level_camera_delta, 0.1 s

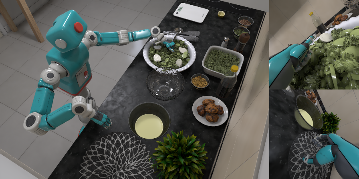R -178 900 454, 0 100 0, 97 0 -23, 41, tips 10 6 82, 14 56 82, 3 56 82, -8 56 81, -18 58 72. L 183 969 940, 26 85 -45, -83 43 35, 0, tips 43 -63 52, 15 -31 37, 3 -30 36, -8 -29 32, -19 -29 31. Camera 1936, -4 82 58, 100 4 0

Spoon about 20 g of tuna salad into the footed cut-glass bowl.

R500500500500500500501t500500500i500499500r500500500 L500500500500500500500t500500500i501498500m500498499r500498498l500499499
